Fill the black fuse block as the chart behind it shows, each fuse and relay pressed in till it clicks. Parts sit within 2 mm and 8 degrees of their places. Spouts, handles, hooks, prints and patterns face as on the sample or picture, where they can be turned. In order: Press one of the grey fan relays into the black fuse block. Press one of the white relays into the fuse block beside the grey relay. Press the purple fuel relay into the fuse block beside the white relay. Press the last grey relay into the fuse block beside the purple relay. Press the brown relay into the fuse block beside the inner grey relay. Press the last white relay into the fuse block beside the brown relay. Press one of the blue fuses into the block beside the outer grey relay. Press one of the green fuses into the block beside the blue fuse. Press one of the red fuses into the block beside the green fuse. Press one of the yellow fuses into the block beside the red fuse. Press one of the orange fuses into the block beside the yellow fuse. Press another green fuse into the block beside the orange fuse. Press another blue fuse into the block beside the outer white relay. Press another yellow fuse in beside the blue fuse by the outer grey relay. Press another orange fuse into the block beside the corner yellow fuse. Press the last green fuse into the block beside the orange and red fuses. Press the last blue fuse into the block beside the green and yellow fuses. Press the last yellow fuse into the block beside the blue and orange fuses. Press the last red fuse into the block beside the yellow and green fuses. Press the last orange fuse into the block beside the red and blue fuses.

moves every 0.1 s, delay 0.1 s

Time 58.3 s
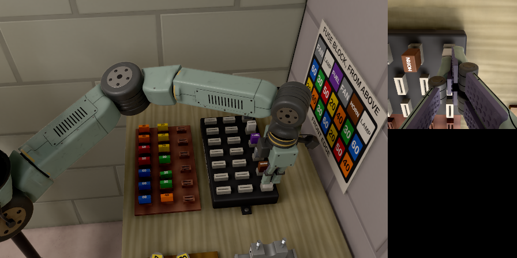C547 R549684378500600501510501401000e464636404

R496495501
R490488502
R477488504
R465493506500500500524
R454498509
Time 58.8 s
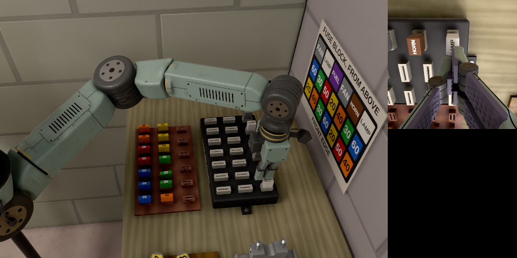C547 R540680380500600501511501401000e456633410

R449499509
R446500509
R445501509499500501500
R445502509
R445503509
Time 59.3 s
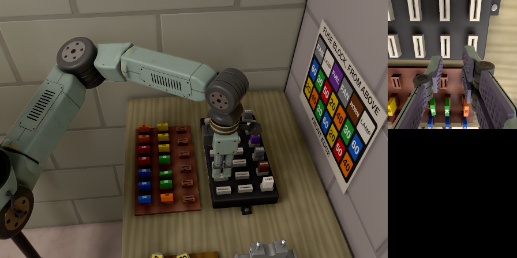C547 R512680385501600501511501401024e431631423

R445503509
R445504509
R445506509
R447508508499500501500
R452510508e453514505
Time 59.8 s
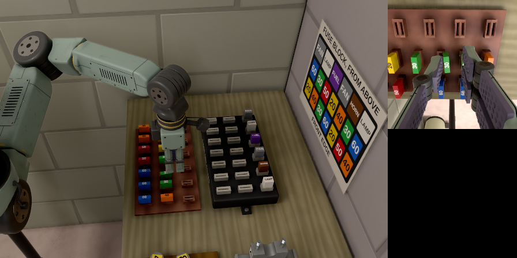C547 R481684390501600500511500401024e403634429

R458511507
R468512505
R479511504
R488509502
R495506501
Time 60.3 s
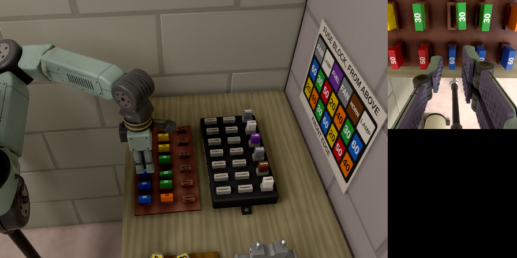C547 R469689392501600500511500401024e388639430

hold
hold
hold
R500512499
R500522499500500500476
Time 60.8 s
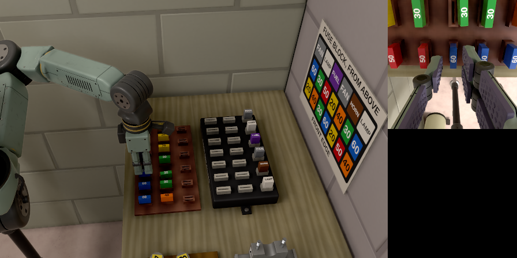C547 R469691392500600500511500401024e387640430

R500519499
R500509500
R500503500
hold
hold
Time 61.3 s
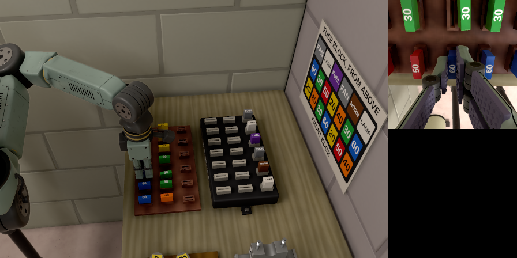C547 R469696392500600500511500401008e388643431

hold
hold
R500499500
R500492500
R502483501
R509477507
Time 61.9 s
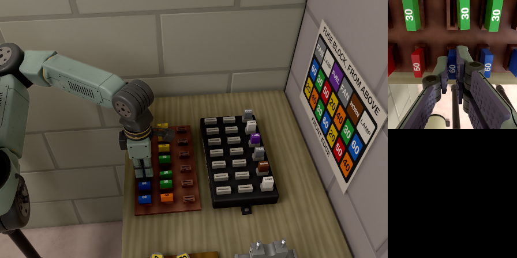C547 R469693392500600500511500401008e388641431

R518476515
R529480524
R536486530
R541490533
R541493534
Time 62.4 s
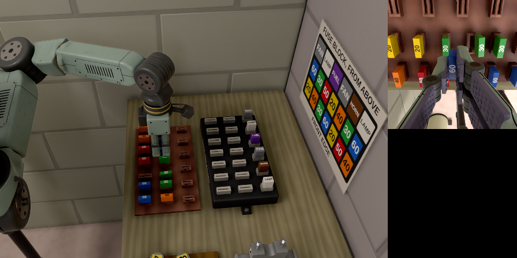C547 R484683405499600499511499401008e399637431

R541495533
R541497534
R541498534
R542499535
R542500535
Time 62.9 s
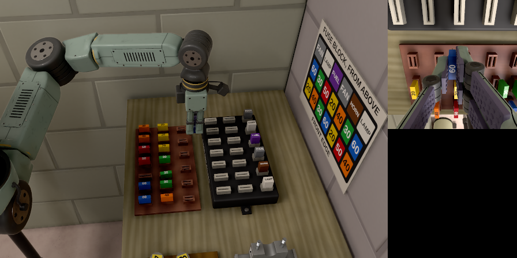C547 R508681424499600499511499401008e418637429

R541501533
R538502531
R533503527
R525503521
R518503516
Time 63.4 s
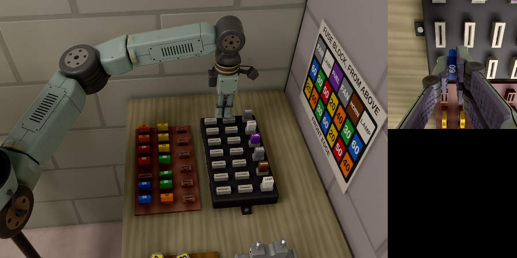C547 R524682437500600499511499401008e437639423

R512502510
R506502505
R502502502
hold
hold
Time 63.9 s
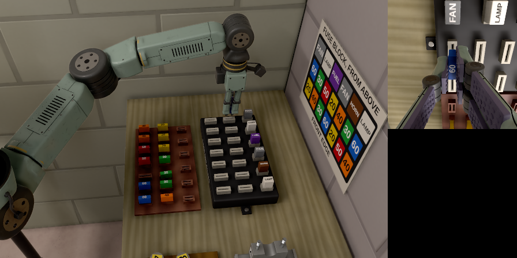C547 R528683440500600500511500401008e441640422

hold
R501506500
R501513500
R501516500
R500513500
R500512500
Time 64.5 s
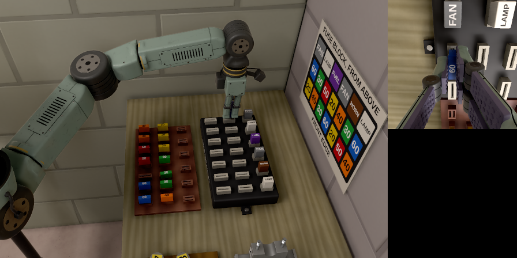C547 R528687440500600500511500401008e441642423

R500513500
R500514500499500501500
R500514500
R501516500
R501514500
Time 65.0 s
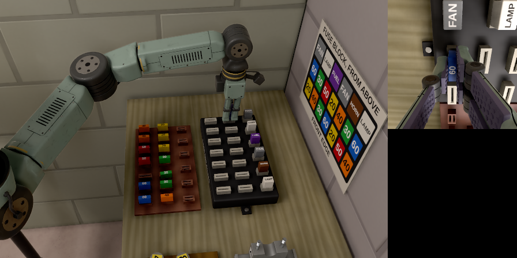C547 R528690440500600500511500401008e441643423

hold
hold
R500505500
R500501500
R500500500
hold
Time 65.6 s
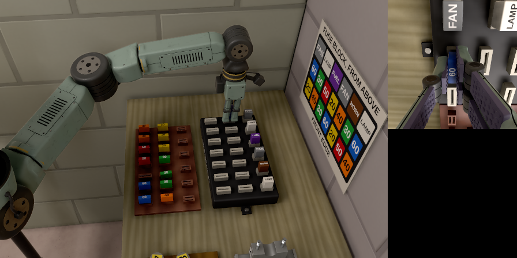C547 R528690440500600500511500401008e440643423

hold
R500499500500500500516
hold
hold
hold
hold
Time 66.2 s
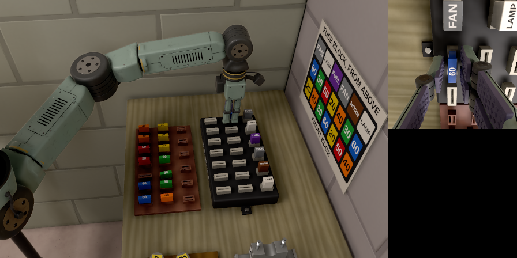C547 R528690440500600500511500401024e440643423

hold
R500496500
R500488500
R497478497
R492470493
R482474486
